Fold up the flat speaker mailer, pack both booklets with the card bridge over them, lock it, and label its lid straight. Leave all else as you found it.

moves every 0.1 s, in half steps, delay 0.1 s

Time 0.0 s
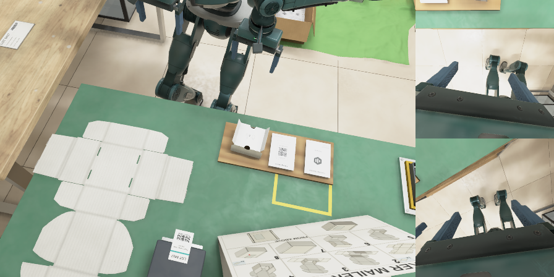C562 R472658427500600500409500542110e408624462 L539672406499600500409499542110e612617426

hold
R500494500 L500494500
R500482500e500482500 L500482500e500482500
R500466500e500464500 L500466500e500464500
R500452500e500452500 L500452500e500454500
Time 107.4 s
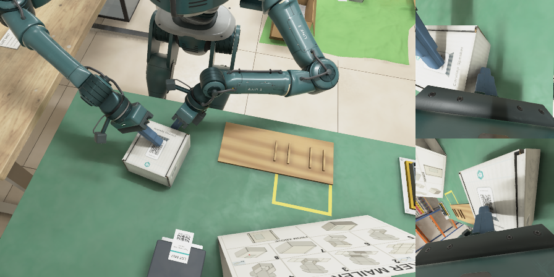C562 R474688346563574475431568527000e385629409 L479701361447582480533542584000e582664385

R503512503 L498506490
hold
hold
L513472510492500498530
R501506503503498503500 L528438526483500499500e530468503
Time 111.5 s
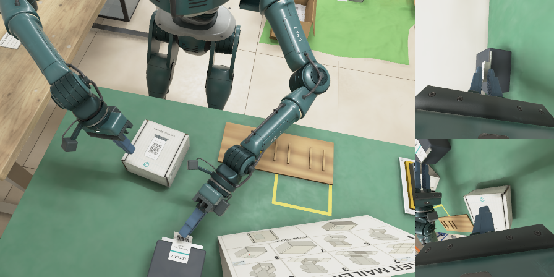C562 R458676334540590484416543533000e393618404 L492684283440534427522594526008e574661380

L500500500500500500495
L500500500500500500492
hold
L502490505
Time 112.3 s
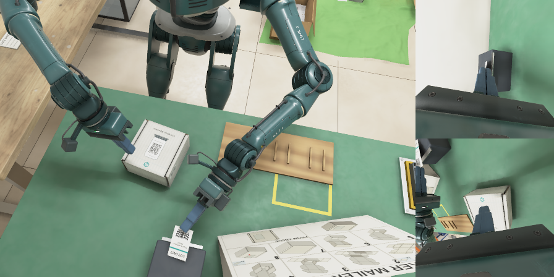C562 R458676334540590484416543533000e393618404 L492679287440535428521594527000e577661381

L475480612510506502500
L472502619510506502500
L471504621510504502500e525516527
L469502620510504502500
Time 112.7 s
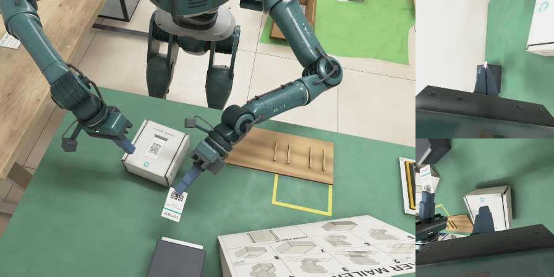C562 R458676334540590484416543533000e393618404 L488674309437538433521592533000e585662387

L469504620509506504500
L469504620511506505500
L463506615512506503500
L437514590510506502500
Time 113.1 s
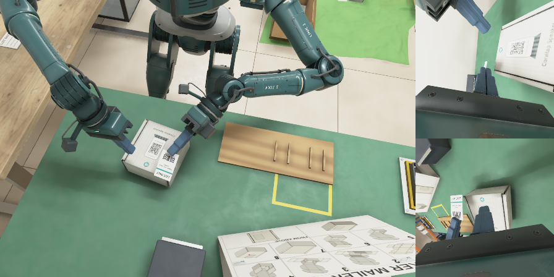C562 R458676334540590484416543533000e393618404 L482674334434541437520590538000e588666392

L417522561510506502500
L439516532
hold
hold
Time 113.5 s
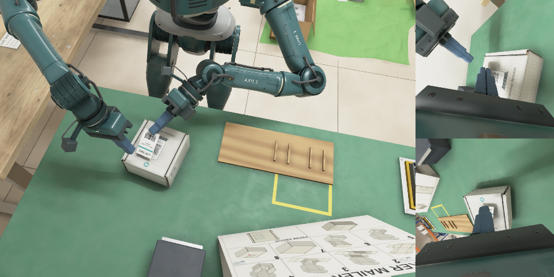C562 R458676334540590484416543533000e393618404 L468677348431544442520588543000e578674390

hold
R513514506 L498510508502494501500
R528526511 L499516517502488501500
R535534514e515500491 L500520515500490500500
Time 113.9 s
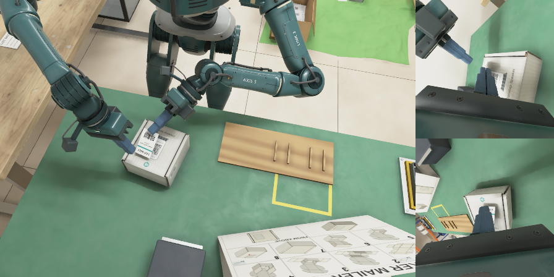C562 R459677334540590484416543533000e393618404 L468678348432544441519588544000e577675391

R532534512e515500491 L500520504
R518534508e507512494 L500512500
R506538505
R499530502 L500500500
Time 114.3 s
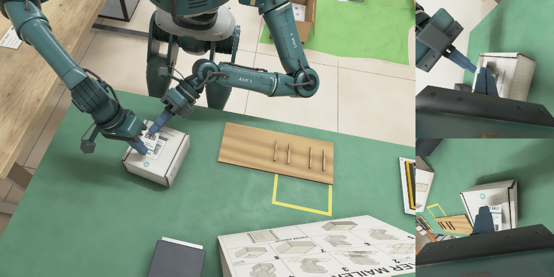C562 R465684337540590484416543533000e396620402 L468682350435544438517588545000e576679393

R500520500 L500500500500500500514
R501510498 L500500500500498500509
hold
R500504500 L500500500500500500500
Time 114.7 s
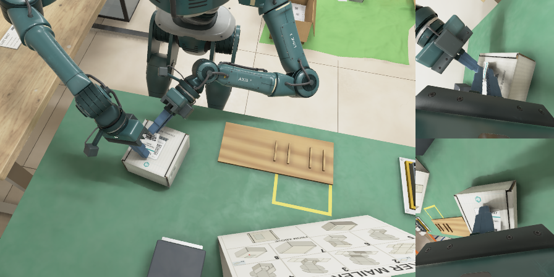C562 R465689337540590484416543533000e396622402 L468682351435544438517588545008e575679393

hold
L501500498
L502500501
L510494507
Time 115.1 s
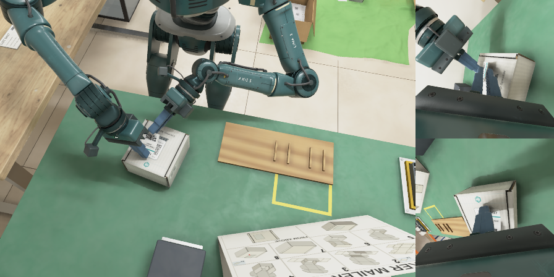C562 R465689337540590484416543533000e396622402 L468682351435544438517588545008e575679393

L519488515
L523484522
R500502500 L526482521504498502532
R501490503 L543470516522488510500
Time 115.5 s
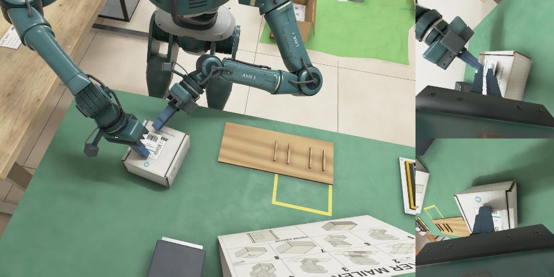C562 R465689337540590484416543533000e396622402 L471680354435544438517588545008e579678394

R504480511 L564460510540478518500
R513482530 L574458497549474523500
R519496546 L574468483551474523500
R513512534 L571480465553474524500
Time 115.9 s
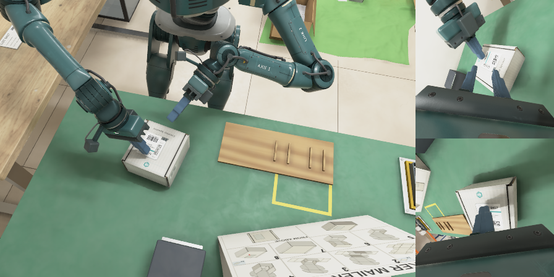C562 R466686340540590484416543533000e395620403 L483672356438551441500576565037e587673396

R505522513 L571490451553472524500
R500518500 L572496445551472523500
R500504500 L572496445551472523500
R501490503 L574494444553472524500
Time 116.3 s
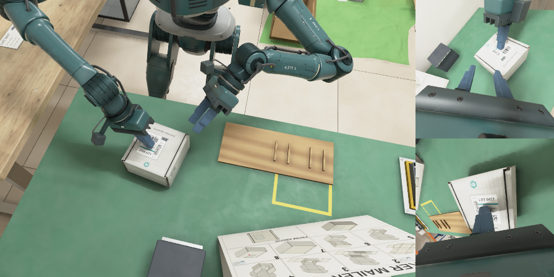C562 R468689344540590484416543533000e394620404 L498669347438561450474544586040e597664400

R505480509 L569494446549474523500
R511482525 L541496468529484513500
R515496540 L514498489511494505500
R511512529e499490502 L500500500
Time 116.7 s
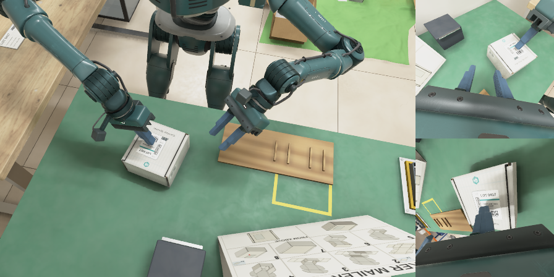C562 R469686347540590484416543533000e393618405 L512668337436566460455510589040e602659402

R504522511
R502518501 L500502500
R498502499502500501540
R485464493
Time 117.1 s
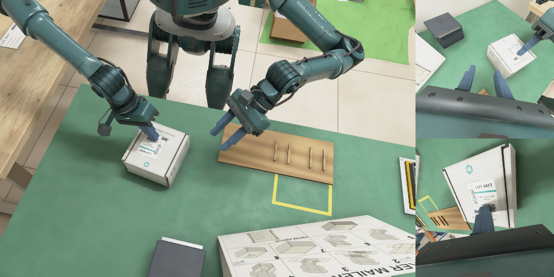C562 R470689351540590484416543533000e392617405 L512668337436566460454509588040e602659402

R469432486
R443424476
R423438467
R414448463
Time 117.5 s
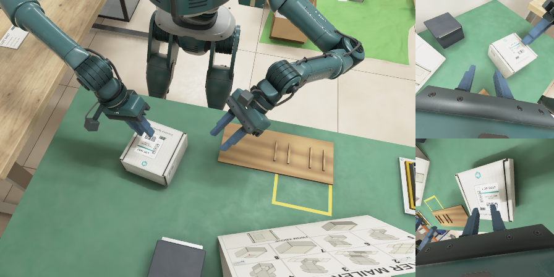C562 R464678348539591485416542533029e389614408 L512668337436566460454509588040e602659402

R417454464
R448470478
hold
hold
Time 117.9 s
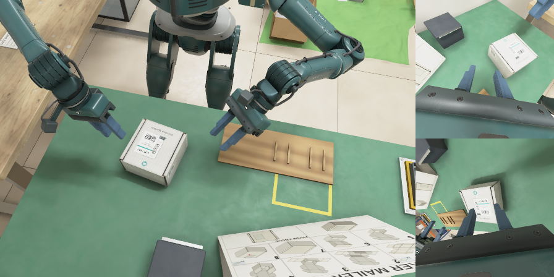C562 R448669341540591485416542533040e384614412 L512668337436566460454509588040e602659402

hold
hold
hold
hold
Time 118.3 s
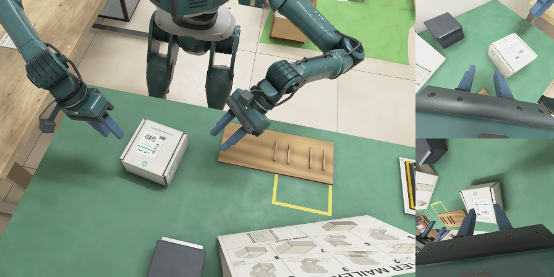C562 R448668341539591485416542533040e384613412 L512668337436566460454509588040e602659402

hold
hold
hold
hold
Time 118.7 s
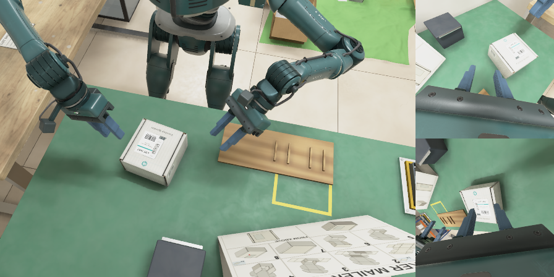C562 R448669341539591485416542533040e384613411 L512668337436566460454509588040e602659402

hold
hold
hold
hold
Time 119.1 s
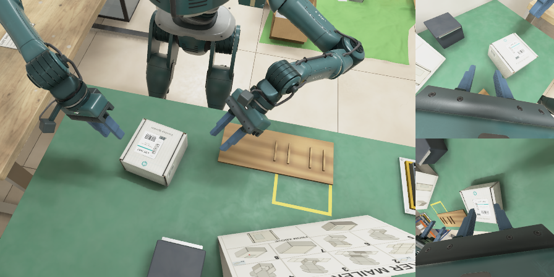C562 R448669341539591485416542533040e384613411 L512668337436566460454509588040e602659402

done
